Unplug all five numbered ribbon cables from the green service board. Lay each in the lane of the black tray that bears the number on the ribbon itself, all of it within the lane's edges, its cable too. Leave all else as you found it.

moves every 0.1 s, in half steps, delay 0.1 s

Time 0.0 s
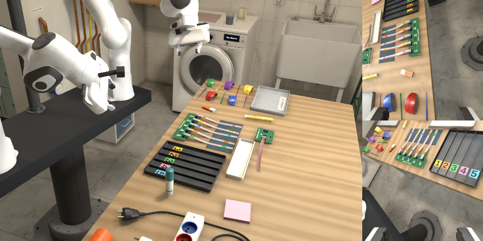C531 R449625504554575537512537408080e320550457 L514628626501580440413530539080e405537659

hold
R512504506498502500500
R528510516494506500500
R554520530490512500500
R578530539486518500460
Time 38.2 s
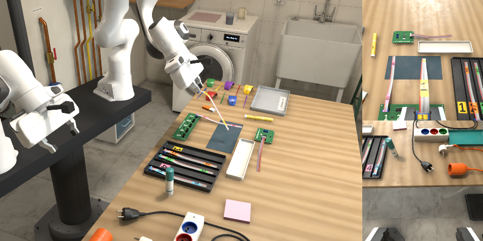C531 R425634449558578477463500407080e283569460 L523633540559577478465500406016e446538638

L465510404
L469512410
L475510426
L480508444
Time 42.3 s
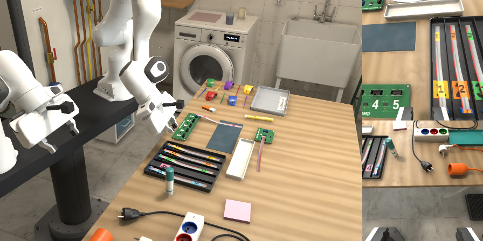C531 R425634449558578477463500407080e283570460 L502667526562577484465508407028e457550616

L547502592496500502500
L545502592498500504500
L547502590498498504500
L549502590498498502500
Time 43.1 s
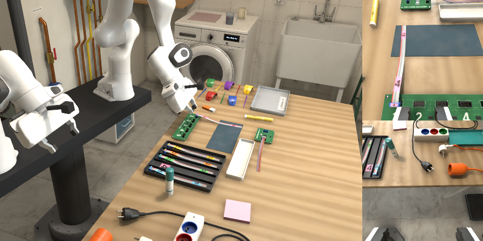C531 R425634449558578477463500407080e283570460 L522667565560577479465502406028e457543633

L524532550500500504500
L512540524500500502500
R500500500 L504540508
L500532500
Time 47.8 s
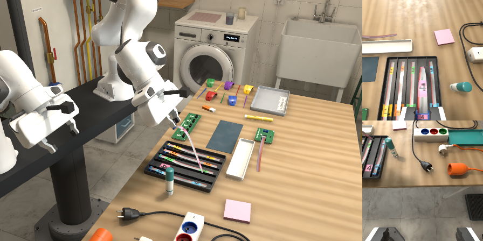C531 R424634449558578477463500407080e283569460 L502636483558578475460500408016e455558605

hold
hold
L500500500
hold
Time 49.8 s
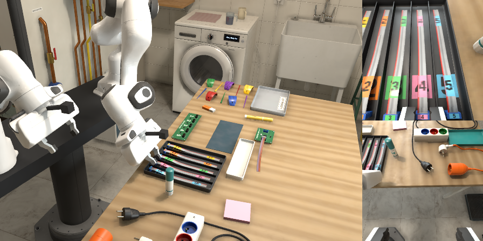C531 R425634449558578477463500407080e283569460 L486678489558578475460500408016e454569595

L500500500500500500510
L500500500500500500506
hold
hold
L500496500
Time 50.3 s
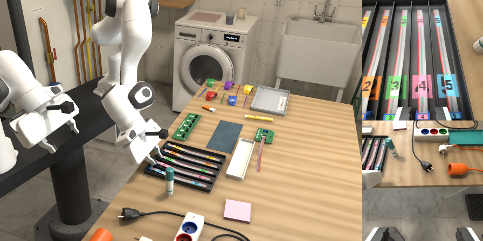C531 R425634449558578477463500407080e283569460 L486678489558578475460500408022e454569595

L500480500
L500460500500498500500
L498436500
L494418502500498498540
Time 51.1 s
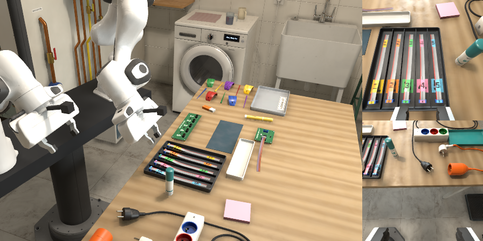C531 R425634449558578477463500407080e283569460 L485654490559577475461500408043e450557604

L496466502
L500488500
hold
hold
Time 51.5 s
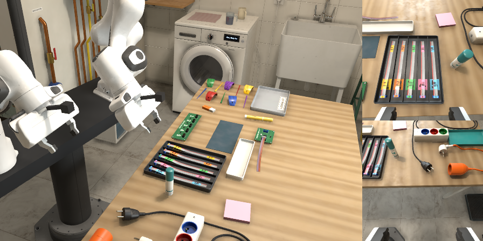C531 R425634449558578477463500407080e283569460 L484645491560577476463500407062e448553608

hold
hold
hold
hold
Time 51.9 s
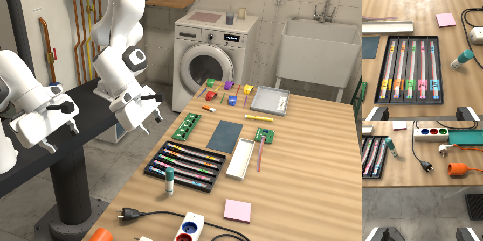C531 R425634449558578477463500407080e283569460 L484645491560577476463500407080e448553608

hold
hold
hold
hold
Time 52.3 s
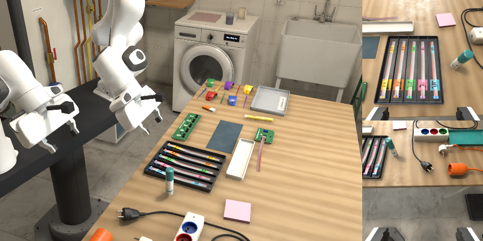C531 R425634449558578477463500407080e283569460 L484645491560577476463500407080e448553608

hold
hold
hold
hold
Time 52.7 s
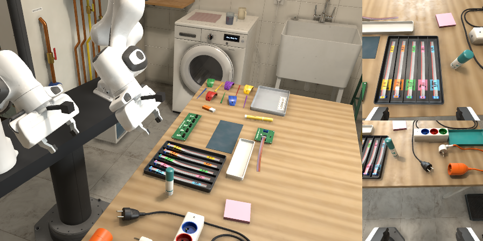C531 R425634449558578477463500407080e283569460 L484645491560577476463500407080e448553608

done
